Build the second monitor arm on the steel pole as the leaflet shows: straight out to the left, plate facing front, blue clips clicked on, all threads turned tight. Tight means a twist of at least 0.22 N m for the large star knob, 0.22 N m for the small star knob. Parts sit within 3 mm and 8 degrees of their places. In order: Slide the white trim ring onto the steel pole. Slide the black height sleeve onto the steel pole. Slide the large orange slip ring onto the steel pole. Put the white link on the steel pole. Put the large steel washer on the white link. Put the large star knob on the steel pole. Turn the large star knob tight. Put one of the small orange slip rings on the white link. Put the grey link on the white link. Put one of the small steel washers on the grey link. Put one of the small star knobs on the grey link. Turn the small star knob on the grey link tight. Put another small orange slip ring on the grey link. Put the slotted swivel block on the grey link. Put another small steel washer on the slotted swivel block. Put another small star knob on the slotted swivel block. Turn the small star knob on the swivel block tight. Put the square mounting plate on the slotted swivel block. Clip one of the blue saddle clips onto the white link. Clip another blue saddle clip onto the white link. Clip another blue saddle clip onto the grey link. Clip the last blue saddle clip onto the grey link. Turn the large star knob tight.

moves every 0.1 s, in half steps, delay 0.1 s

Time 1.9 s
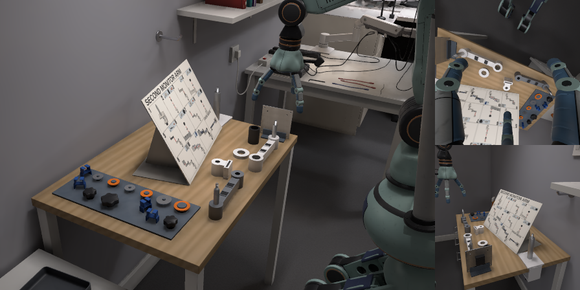C529 R553619540500600500447500415142t500418647i571541647m429541647e628524513

hold
B504502502
B514507506
B528514511
B540520516
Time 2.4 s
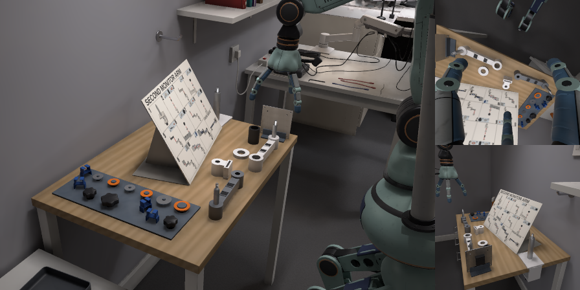C529 R549618540499600500448500415142t500418647i571541647m429541647e626524513

B548524520
B551525521
B549524520
B542521518
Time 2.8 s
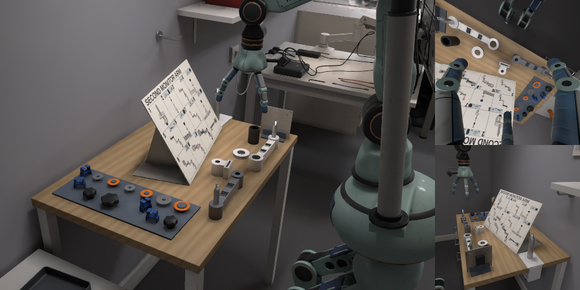C529 R523619537500600500453500412142t500418647i571541647m429541647e604524515

B531516514
B518509508
hold
hold
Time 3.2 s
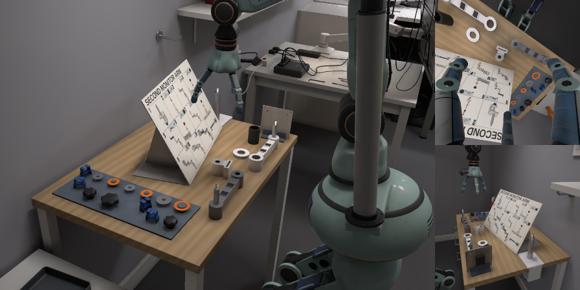C529 R508619534500600500456500410142t500418647i571541647m429541647e587524515

hold
hold
hold
hold
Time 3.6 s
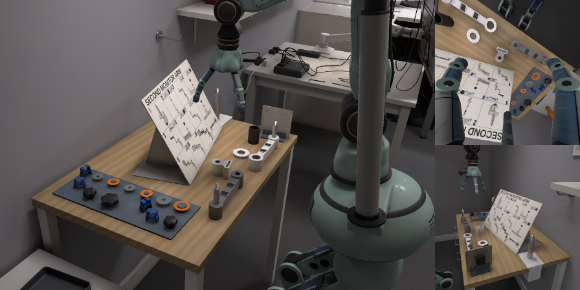C529 R510619534500600500456500410142t500418647i571541647m429541647e588524515

hold
R507516517500506500500t500503500i497498500m503498500
R514536536500512500500t500512500i490494500m510494500
R522554551500516500500i490494500m510494500
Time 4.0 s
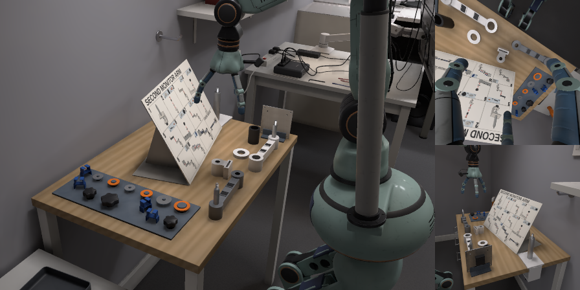C529 R511621537500600500453500412142t500420647i569539647m431539647e587524515

R526564560500518500500t500510499i491495499m509495499
R527568564500520500500t500506500i491495500m509495500
R527572564502522501500t500505500i490495500m510495500
R527574562502522501500t500505500i490494500m510494500
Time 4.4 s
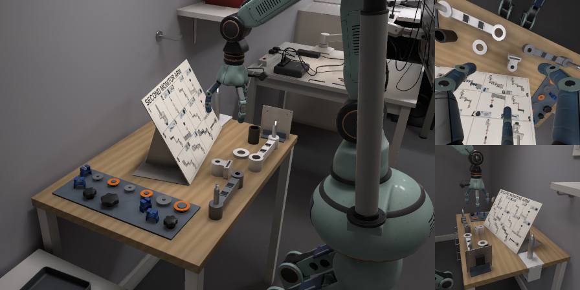C529 R516635550500600499441499419114t500433647i556532647m444532647e582525518

R527574562502522499500t500507500i490494500m510494500
R527574562502522499500t500508500i490494500m510494500
R527574562502522501500t500508500i490494500m510494500
R528576561502522501500t500508500i496498500m504498500
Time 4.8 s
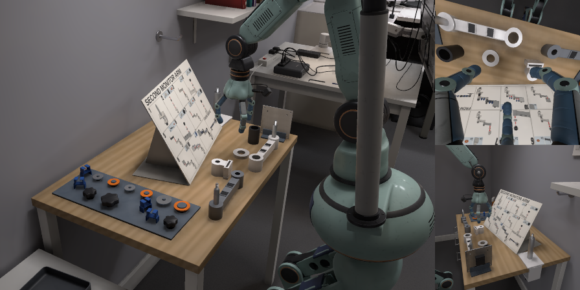C529 R522652564500600500428500430089t500442647i543525647m457525647e573529525

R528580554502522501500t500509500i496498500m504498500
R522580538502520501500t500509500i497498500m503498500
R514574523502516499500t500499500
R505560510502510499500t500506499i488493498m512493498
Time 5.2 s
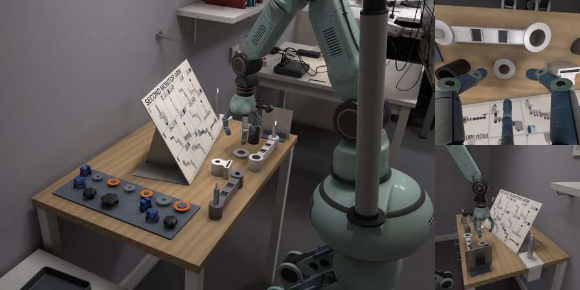C529 R527669574500600500418500442074t500453647i538522647m462522647e564535537

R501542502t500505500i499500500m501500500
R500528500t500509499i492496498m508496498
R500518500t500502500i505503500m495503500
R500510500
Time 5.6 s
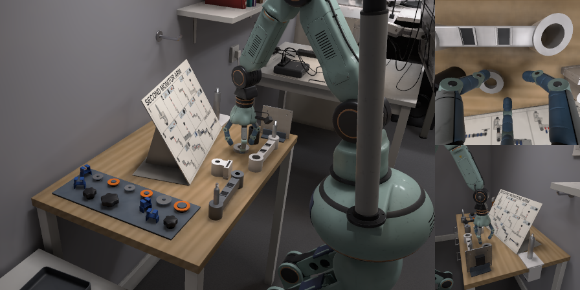C529 R528678575500600500417500444060t500459646i532519646m468518646e558540543

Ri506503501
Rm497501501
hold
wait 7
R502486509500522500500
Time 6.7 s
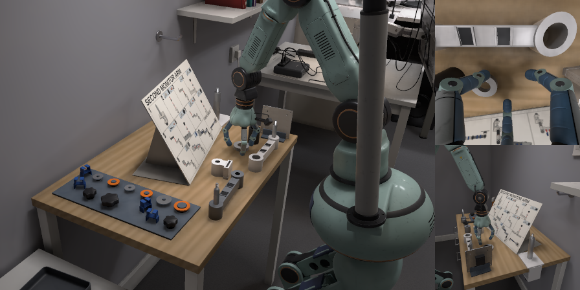C529 R528678575500600501417501444070t500458646i537521647m462521647e557541543

R503472520500546500500
R504466528500558500500
R504468537500564500500
R504478543500568500500
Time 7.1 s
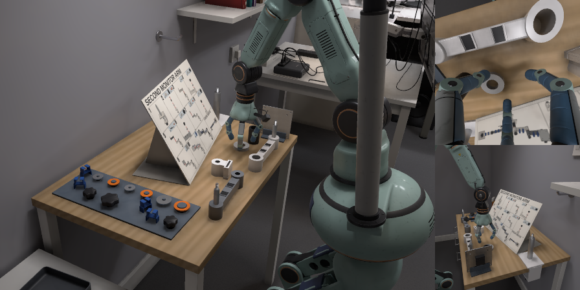C529 R528673579500600500403500476070t500458646i537521647m462521647e561539542

R505490545500568500500
R504508543500566500500
R504522537500562500500
R501528523500546500500
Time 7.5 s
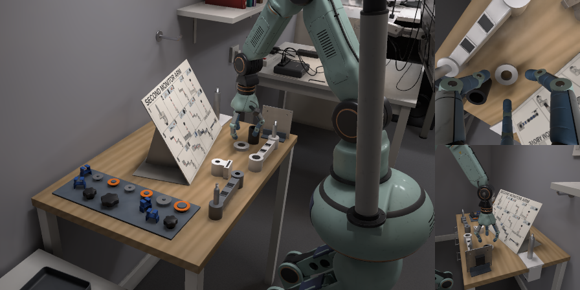C529 R529671588500600500402500520070t500458646i537521647m462521647e561540546

R499528510502528501500
R499522502502514501500
R501516498
hold
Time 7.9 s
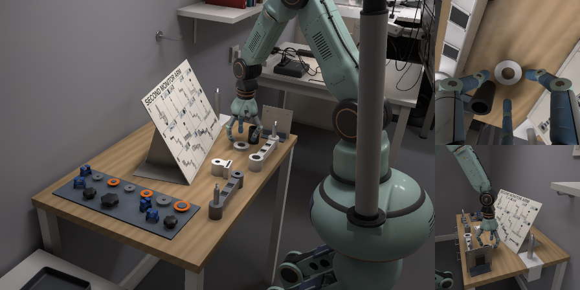C529 R529677591500600500410500544070t500458646i537521647m462521647e558544550

R500504500
hold
hold
hold
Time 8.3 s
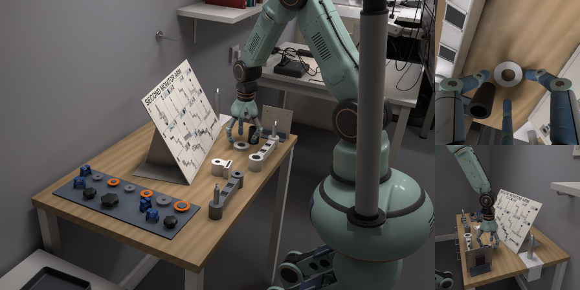C529 R529678591500600500410500544070t500458646i537521647m462521647e558545551

R500508492
R500518485
R499522489
R500520494
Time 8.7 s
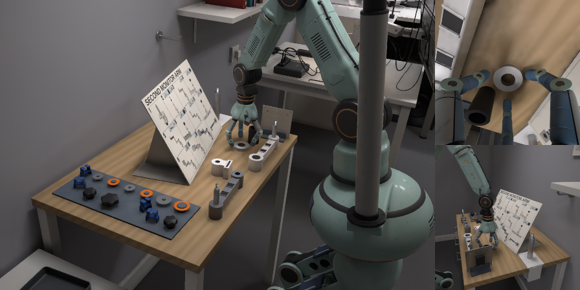C529 R529681589500600500410500544070t500458646i537521647m462521647e557546551

R499518496
R500514500
hold
R500502500
